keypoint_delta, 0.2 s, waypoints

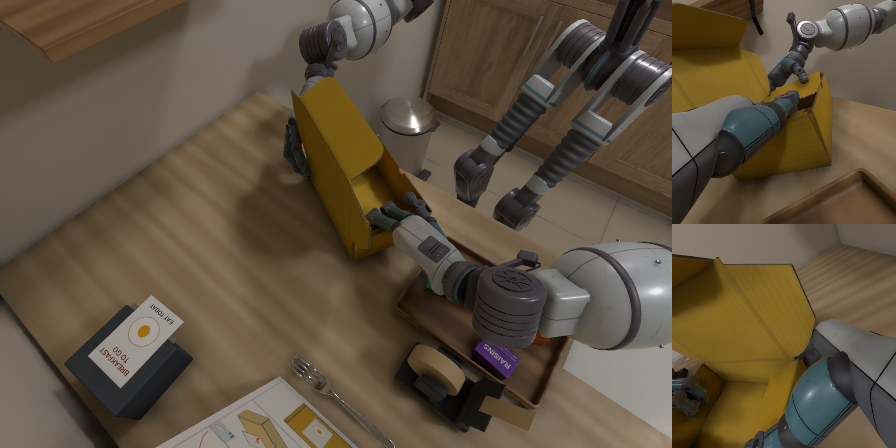R -15 542 535, 49 54 -68, -86 17 -49, 107, tips 36 -8 152, 29 120 155, 6 120 155. L 120 591 337, -21 89 40, 66 44 -62, 0, tips 84 -118 98, 32 -98 129, 7 -104 137. Base. Camera 1381, 0 84 55, 100 0 0

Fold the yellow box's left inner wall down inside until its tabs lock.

R501507501485507492511497506t485506501i500499500m500499500 L502502492499500500498500500t501502502i500501500m500507498 B500500500
